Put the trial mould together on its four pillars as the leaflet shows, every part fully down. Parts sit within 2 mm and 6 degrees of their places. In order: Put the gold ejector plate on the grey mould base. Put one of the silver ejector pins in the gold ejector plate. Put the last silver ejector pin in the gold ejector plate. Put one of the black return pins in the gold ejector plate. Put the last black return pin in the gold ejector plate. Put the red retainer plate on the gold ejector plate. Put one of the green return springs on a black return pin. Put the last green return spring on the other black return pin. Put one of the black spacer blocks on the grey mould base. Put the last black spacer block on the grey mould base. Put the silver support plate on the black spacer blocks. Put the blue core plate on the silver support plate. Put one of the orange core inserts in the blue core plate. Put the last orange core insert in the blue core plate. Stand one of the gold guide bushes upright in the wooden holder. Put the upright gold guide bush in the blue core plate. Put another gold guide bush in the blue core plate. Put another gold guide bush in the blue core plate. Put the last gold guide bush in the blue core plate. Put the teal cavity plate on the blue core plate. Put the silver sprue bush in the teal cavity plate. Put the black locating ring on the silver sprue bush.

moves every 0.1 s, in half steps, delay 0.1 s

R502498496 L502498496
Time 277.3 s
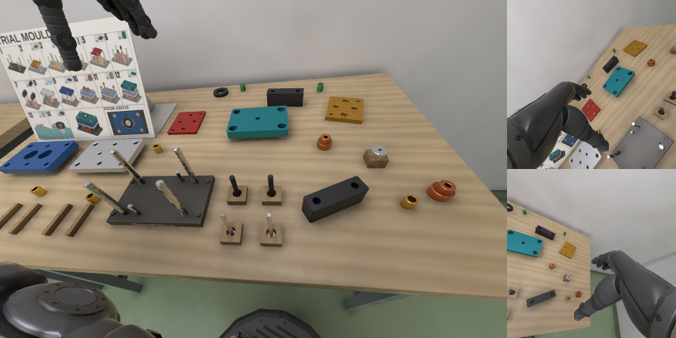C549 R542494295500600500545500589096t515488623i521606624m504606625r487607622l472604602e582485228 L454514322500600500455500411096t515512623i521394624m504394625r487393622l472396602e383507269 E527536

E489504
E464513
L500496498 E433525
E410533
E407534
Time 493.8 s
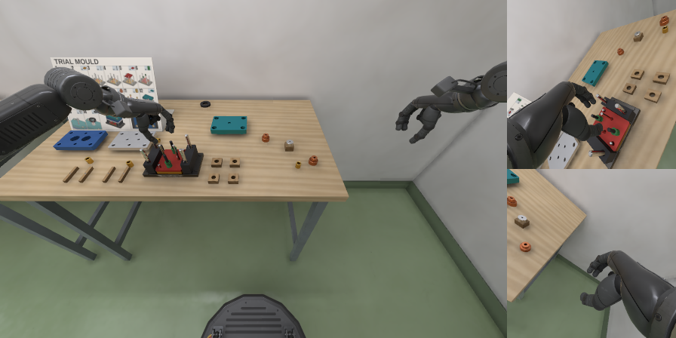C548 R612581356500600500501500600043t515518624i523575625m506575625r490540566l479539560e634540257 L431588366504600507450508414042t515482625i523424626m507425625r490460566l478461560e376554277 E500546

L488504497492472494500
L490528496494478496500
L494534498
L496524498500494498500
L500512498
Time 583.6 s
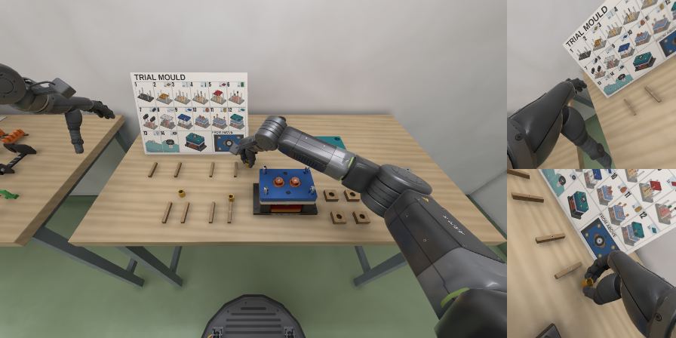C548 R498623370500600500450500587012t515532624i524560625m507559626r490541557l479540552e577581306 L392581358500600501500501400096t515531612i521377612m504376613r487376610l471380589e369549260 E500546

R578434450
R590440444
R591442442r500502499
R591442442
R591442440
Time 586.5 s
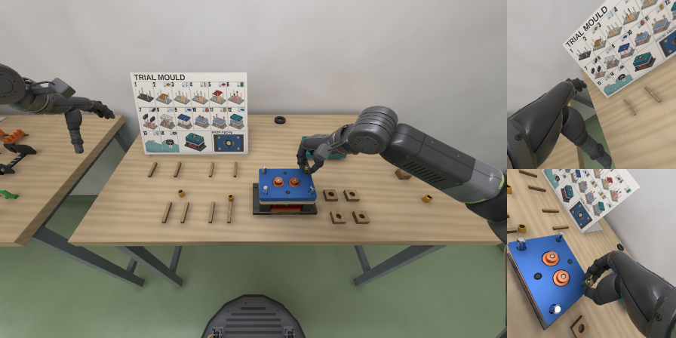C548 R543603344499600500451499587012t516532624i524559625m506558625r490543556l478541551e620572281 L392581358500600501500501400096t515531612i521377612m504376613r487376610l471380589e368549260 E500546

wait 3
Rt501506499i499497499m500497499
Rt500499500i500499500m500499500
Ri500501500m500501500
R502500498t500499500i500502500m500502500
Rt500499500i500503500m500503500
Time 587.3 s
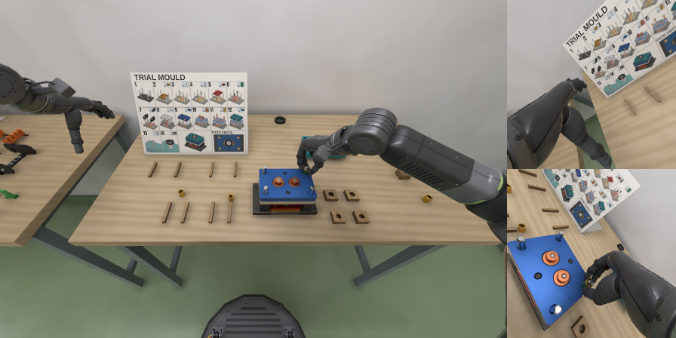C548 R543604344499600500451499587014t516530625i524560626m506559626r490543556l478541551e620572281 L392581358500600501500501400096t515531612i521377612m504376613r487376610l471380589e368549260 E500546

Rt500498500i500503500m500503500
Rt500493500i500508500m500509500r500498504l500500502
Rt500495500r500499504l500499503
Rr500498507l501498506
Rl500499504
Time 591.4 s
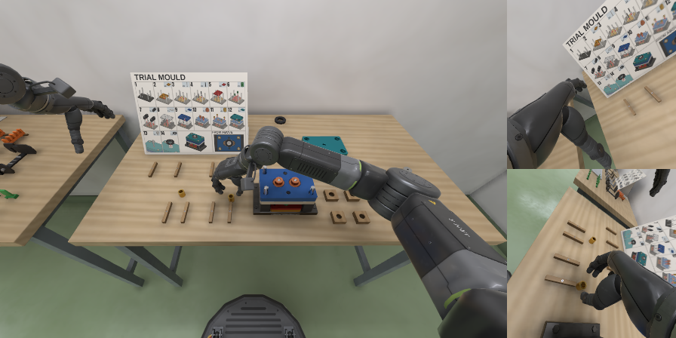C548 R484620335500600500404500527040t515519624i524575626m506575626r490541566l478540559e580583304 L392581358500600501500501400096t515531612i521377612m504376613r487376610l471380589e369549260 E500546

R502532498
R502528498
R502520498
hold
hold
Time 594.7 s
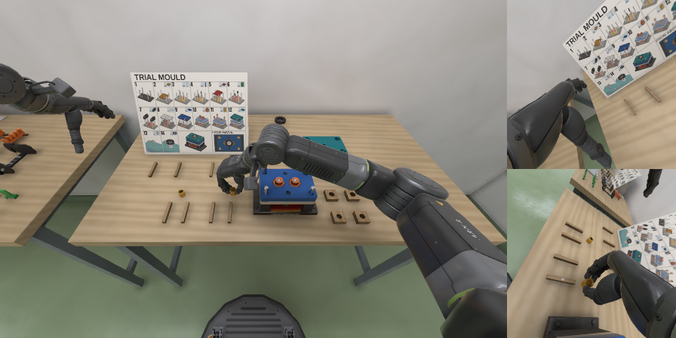C548 R488614333499600501406499533012t515532624i524559626m507559626r490542557l478541551e585581304 L392581358500600501500501400096t515531612i521377612m504376613r487376610l471380589e369549260 E500546

R571418473498540500500
R571420473498542500500
R567428473498540498500
R559458477500532498500
R545492482500524498500
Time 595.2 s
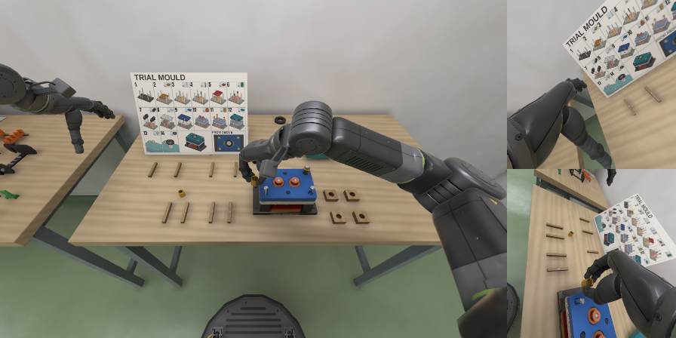C548 R504595328499600500422499562012t515532624i524559626m507559626r490542556l478541551e598571301 L392581358500600501500501400096t515531612i521377612m504376613r487376610l471380589e369549260 E500546

R528514489498514500500
R512516493
R502510498
R500504498
hold
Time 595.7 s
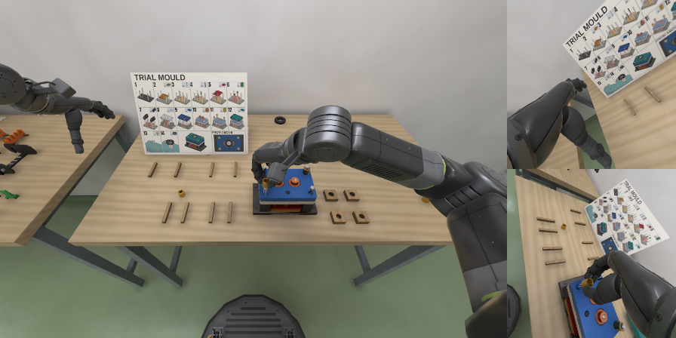C548 R510596326500600500429500571012t515532624i524559626m507559626r490542556l478541551e602572298 L392581358500600501500501400096t515531612i521377612m504376613r487376610l471380589e368549260 E500546

hold
hold
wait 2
R504498496502500500500
R504500496504500498500
R504506496
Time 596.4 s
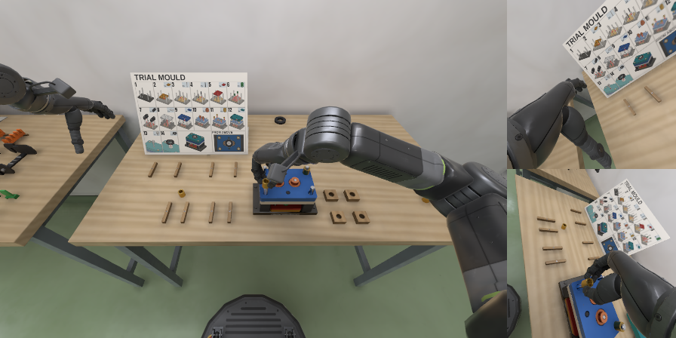C548 R510596326500600500429500571012t515532624i524559626m507559626r490542556l478541551e603572297 L392581358500600501500501400096t515531612i521377612m504376613r487376610l471380589e369549260 E500546

R504510496504500500500
R504514498t502512497i498494498m499494497r500501499
R502518498
R502524498
R502528498
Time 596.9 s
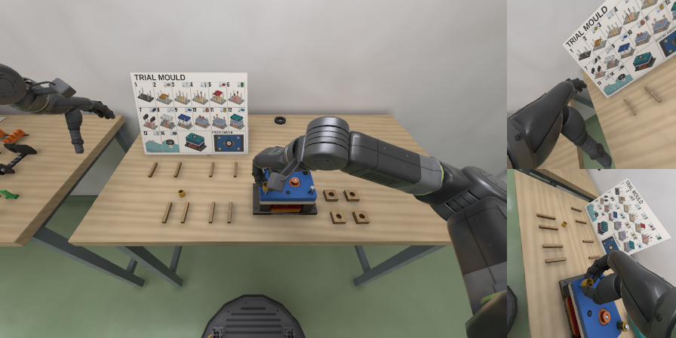C548 R511599326500600502429498571012t516532625i524559626m506559625r490543556l478541551e603574296 L392581358500600501500501400096t515531612i521377612m504376613r487376610l471380589e369549260 E500546

R502524498
R502514498
R502506498
hold
hold
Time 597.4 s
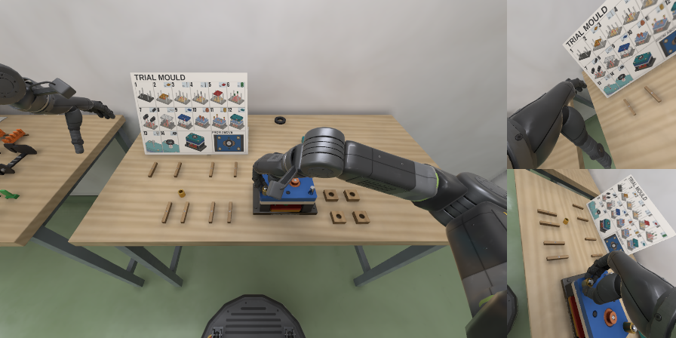C548 R511604326500600502429498571012t516532625i524559626m506558625r490543556l478541551e604576295 L392581358500600501500501400096t515531612i521377612m504376613r487376610l471380589e369549260 E500546

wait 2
Rt500506498i500497499m500498499
Rt501500500i500499500m500499500
Rt500499500i500501500m500501500
Rt500498500i500502500m500502500
Rt500498500i500502500m500502500
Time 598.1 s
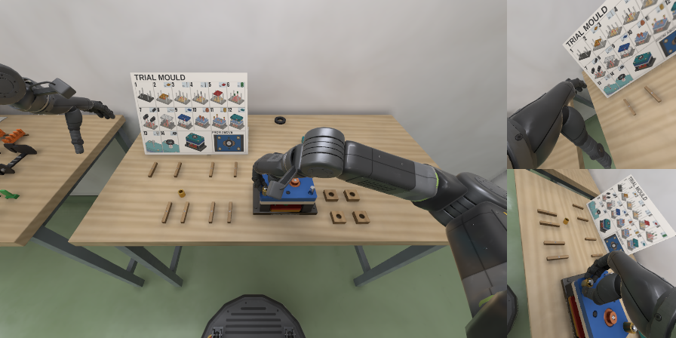C548 R511604326500600502429499571015t516530625i524561626m506560625r490543556l478541551e604576295 L392581358500600501500501400096t515531612i521377612m504376613r487376610l471380589e369549260 E500546

Rt500498500i500503500m500503500
Rt499494500i500508500m500508500r500498504l500500502
Rt499495500m500508500r500499503l500499503
Rr500498507l501498506
Rr500500504
Rr500500504l500500503
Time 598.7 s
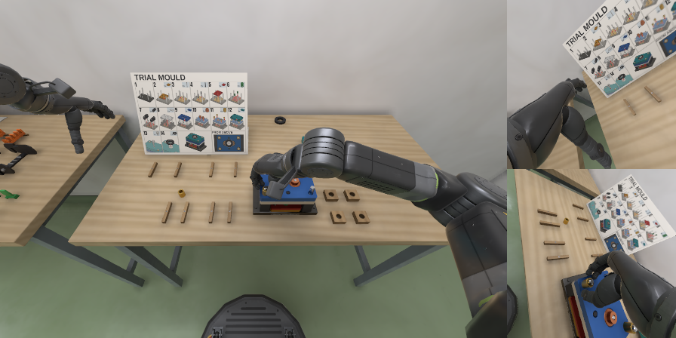C548 R511604326500600502429499571030t516524625i524569626m506569625r490541561l478540556e604577295 L392581358500600501500501400096t515531612i521377612m504376613r487376610l471380589e369549260 E500546

Rr500500502l500500502
Rr500500502l500500502
hold
Rr500499501
Rr500499501
hold
Rt500498500i500502500m500502500
R502488498t500495500i500505500m500505500
R504474498
R512448497
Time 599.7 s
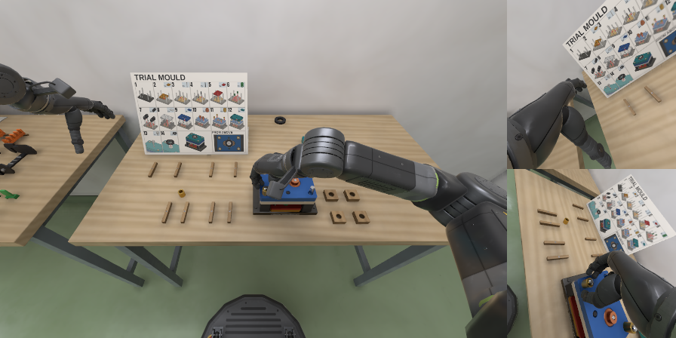C548 R511604326500600502429499571035t515522625i524571626m506571625r490540566l478540559e604576295 L392581358500600501500501400096t515531612i521377612m504376613r487376610l471380589e369549260 E500546

R526432499500498500500
R560440499500494500500e547458474
R594466500498490500500
R618492499498488500500
R622508500500486500500
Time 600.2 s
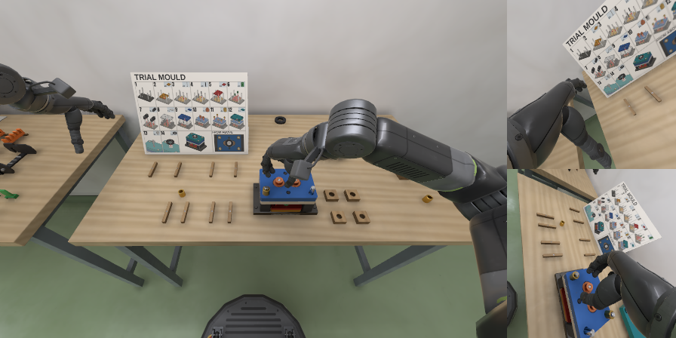C548 R521592326500600502427499568040t515519625i524574626m506574625r490540566l478540559e612568291 L392581358500600501500501400096t515531612i521377612m504376613r487376610l471380589e369549260 E500546

R622516500500486500500
R622518500500486500500
R620516501498486500500
R622516500498486500500
R622516500500486500500
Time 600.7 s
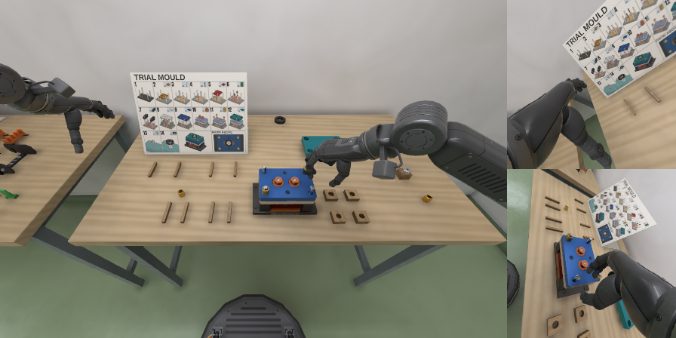C548 R550595328500600502419499559040t515519625i524574626m506574625r490540566l478540559e630566267 L392581358500600501500501400096t515531612i521377612m504376613r487376610l471380589e368549260 E500546

R622516502500486500500
R622518502500486498500
R620518503500486498500
R620518501500486498500
R622516500500486500500
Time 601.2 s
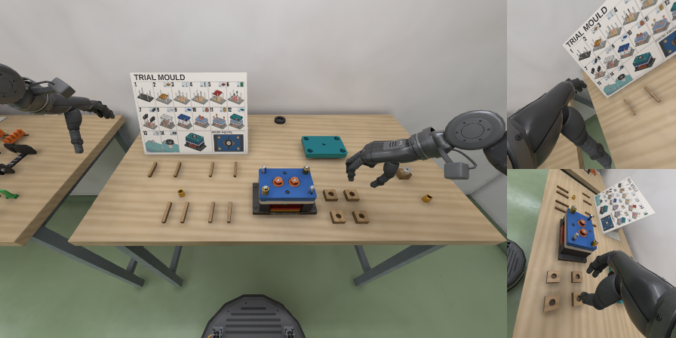C548 R580599329500600501413499549040t515519625i524574626m506574625r490540566l478540559e636561251 L392581358500600501500501400096t515531612i521377612m504376613r487376610l471380589e368549260 E500546

R620516501500488500500
R620518501498488498500
R620518503498486498500e498498508
R620518503500486498500e497502520
R618514503500486498500e493512532
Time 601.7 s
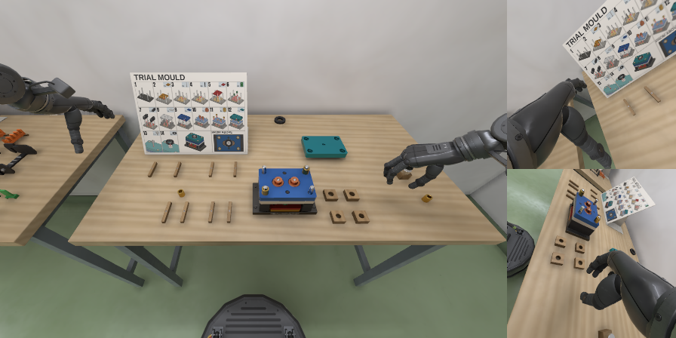C548 R610604331500600501408499540040t515519625i524574626m506574625r490540566l478540559e637560248 L392581358500600501500501400096t515531612i521377612m504376613r487376610l471380589e368549260 E500546

R618518501500486498500e490518543
R614522503500486498500
R604530501500488498500
R576546501498492498500
R546558500498494498500
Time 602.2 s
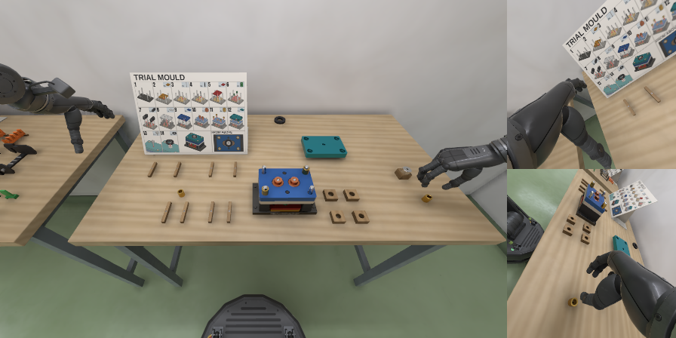C548 R638609332499600501404499529040t515519625i524574626m506574625r490540566l478540559e634564258 L392581358500600501500501400096t515531612i521377612m504376613r487376610l471380589e368549260 E500546

R520550501
R506530500
R500512500
hold
hold
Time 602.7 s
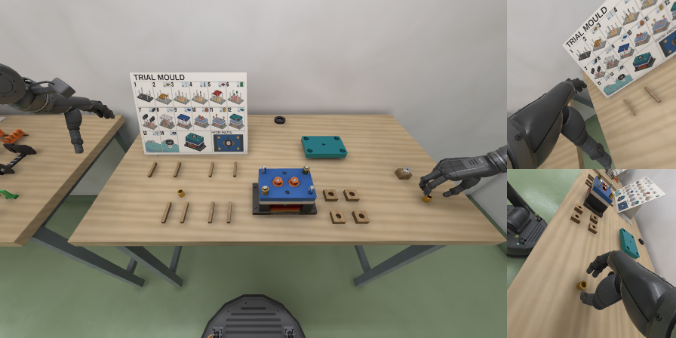C548 R644619332500600500404500526040t515519625i524574626m506574625r490540566l478540559e630567265 L392581358500600501500501400096t515531612i521377612m504376613r487376610l471380589e368549260 E500546

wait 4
R498496500
hold
hold
hold
R498506500
R498514500
R498526500
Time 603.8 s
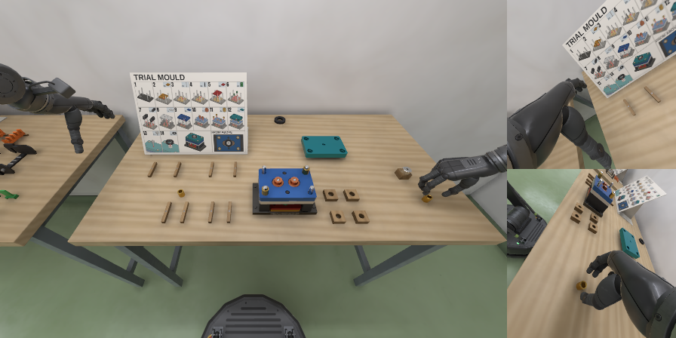C548 R644620333500600500404500526040t515519625i524574626m506574625r490540566l478540559e630567265 L392581358500600501500501400096t515531612i521377612m504376613r487376610l471380589e368549260 E500546

R498530500
R498528500
R500518500
R500508498
R498502498
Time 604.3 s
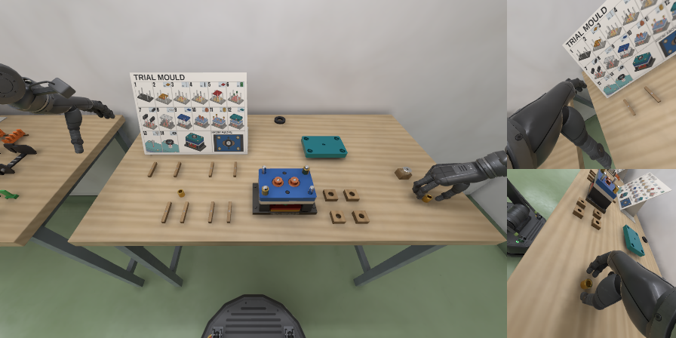C548 R644626333500600500404500527040t515519625i524574626m506574625r490540566l478540559e629570266 L392581358500600501500501400096t515531612i521377612m504376613r487376610l471380589e368549260 E500546

hold
hold
hold
Rt500507500i500494500m500495500
hold
Rt500507500i500493500m500495500
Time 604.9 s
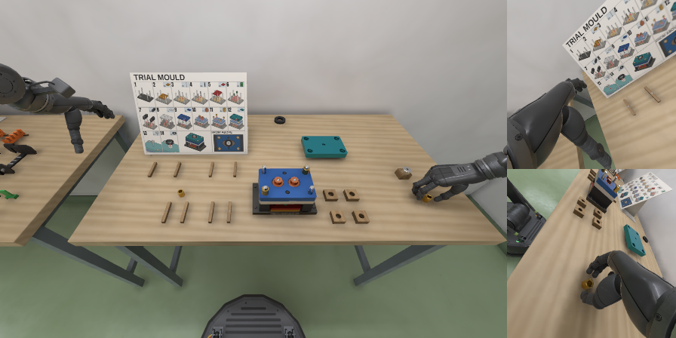C548 R644627333500600500404500526034t515522625i524571626m506572625r490540566l478540559e629570266 L392581358500600501500501400096t515531612i521377612m504376613r487376610l471380589e368549260 E500546

Rt500506500i500493500m500495500
Rt500505500i500493500m500495500
Rt499505500i500493500m500495500
Rt499505500i500493500m500495500
Rt500505500i500493500m500495500
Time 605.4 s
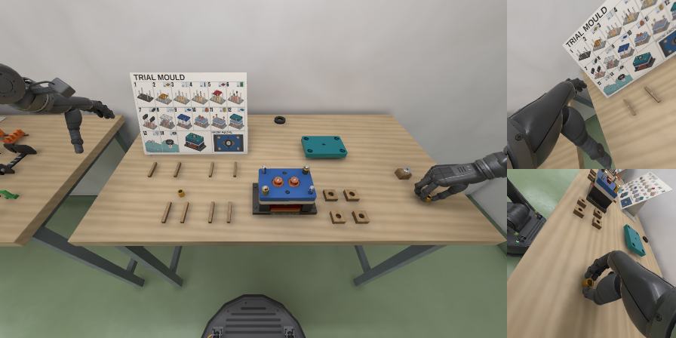C548 R644627333500600500404500526017t515531625i524561626m506564626r490540566l478540559e629570266 L392581358500600501500501400096t515531612i521377612m504376613r487376610l471380589e368549260 E500546

Rt500501499i499498499m500495499
Rm500495500
R500498500t501505499i499495499m500499500
Rt501511498i499493499m500499499r500500499
Rt501513497i499492498m500498498r500500497l501500497
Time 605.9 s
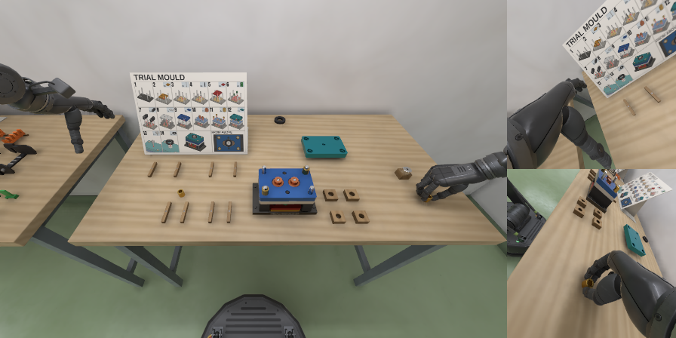C548 R644627333500600500404500527013t515531625i524558626m506560626r490540566l478540559e629570266 L392581358500600501500501400096t515531612i521377612m504376613r487376610l471380589e368549260 E500546

Rm500497498
Rm500496498r500500497
Rr500500497l501500498
Rl500500498
Rr500500497l500500498
Rl500500498
R500496498
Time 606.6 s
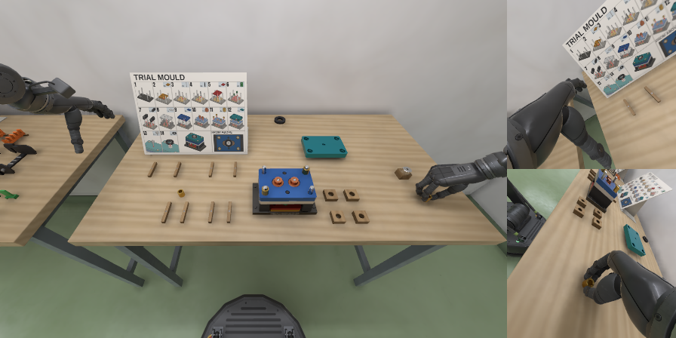C548 R644627333500600500404500526012t514532625i524558626m506560625r490540560l479540554e629570266 L392581358500600501500501400096t515531612i521377612m504376613r487376610l471380589e368549260 E500546

R498488498r500501498l500501498
R496476498
R480456499500502500500
R460442498500506500500t503511498r500501499l500501499
R428444495500512500500
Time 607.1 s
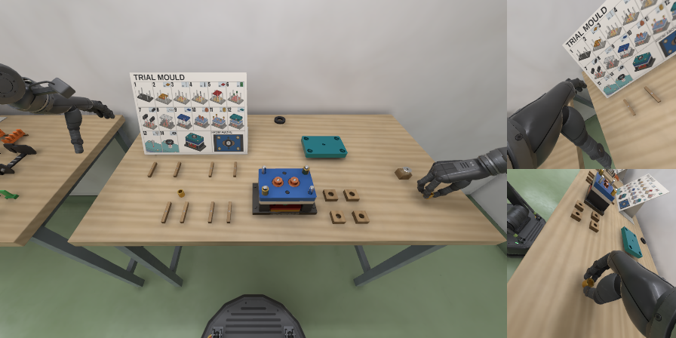C548 R641621333500600500404500527012t514532625i524558626m506560625r490541557l478541552e630569264 L392581358500600501500501400096t515531612i521377612m504376613r487376610l471380589e368549260 E500546

R404454492500514502500
R385462491500516502500t503513496i498492497r499501499e521468435
R382464493500516502500t503514495i498491497m500495498
R382466495500518502500r500501499
R384468495500518502500
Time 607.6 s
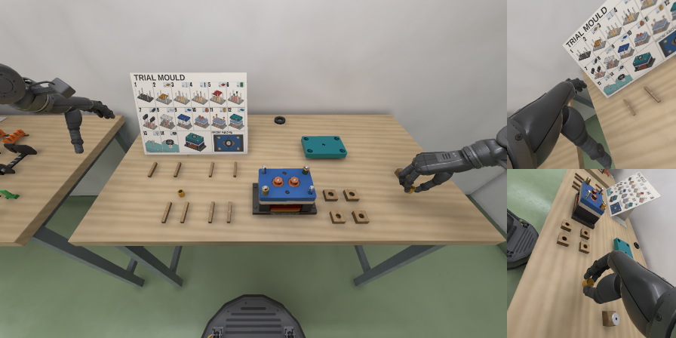C548 R617611331500600500408500539011t515533625i525558626m506560625r490542556l478542551e636562250 L392581358500600501500501400096t515531612i521377612m504376613r487376610l471380589e368549260 E500546

R384466495500518502500
R384466495500516502500i498490497
R384464495502516502500
R386466495502518502500
R386466495500518502500
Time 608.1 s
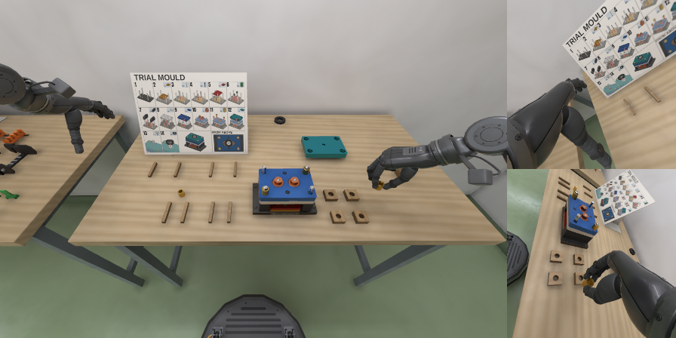C548 R589603329500600500414500552011t515533624i525558626m506560625r490543556l478542551e637560247 L392581358500600501500501400096t515531612i521377612m504376613r487376610l471380589e368549260 E500546

R386466495500518502500
R388466497500516500500e486512555
R388466495500516500500
R386466495500516502500
R390470495500518502500
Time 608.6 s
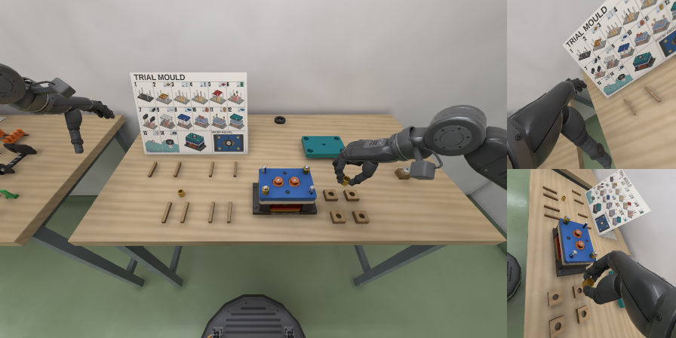C548 R564596327500600501422500562011t515533624i525557626m506560625r490543556l478542551e634563257 L392581358500600501500501400096t515531612i521377612m504376613r487376610l471380589e368549260 E500546

R404484494500516502500
R424498495500512500500
R456508496
R482514499
hold
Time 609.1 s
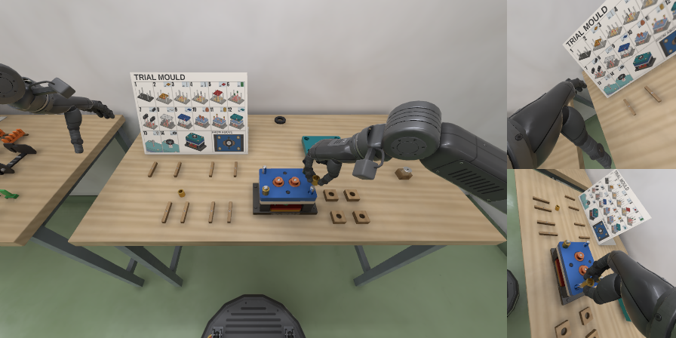C548 R542593326500600501429499571011t515533624i525557626m506560625r490543556l478542551e627567273 L392581358500600501500501400096t515531612i521377612m504376613r487376610l471380589e368549260 E500546

R502504498500500502500
hold
hold
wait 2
R504500498
hold
